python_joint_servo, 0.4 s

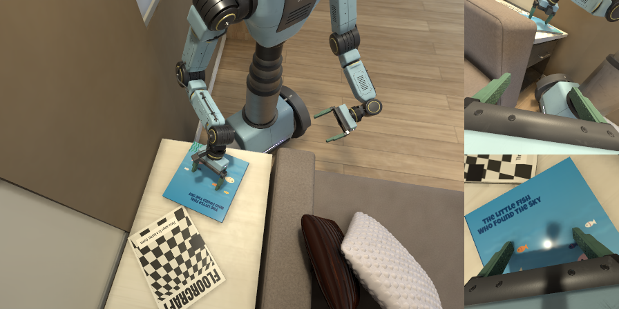R joints -25 11 17 117 -11 -81 -114, 234 -469 599, 14 -49 -86, -96 -27 0, 110. L joints 15 12 -21 56 90 -90 73, 325 68 577, -30 -91 -29, -95 28 11, 110. Torso joints 179. Camera 585 -574 1505, -37 24 -90, 58 82 -2
right.servo_j([-0.441, 0.196, 0.291, 2.040, -0.187, -1.421, -1.991])
right.gripper.move(0.110)
left.servo_j([0.258, 0.214, -0.365, 0.981, 1.563, -1.575, 1.271])
left.gripper.move(0.110)
torso.move(0.179)

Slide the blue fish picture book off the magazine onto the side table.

right.servo_j([-0.469, 0.151, 0.282, 2.054, -0.180, -1.432, -1.989])
left.servo_j([0.257, 0.215, -0.365, 0.986, 1.562, -1.575, 1.276])
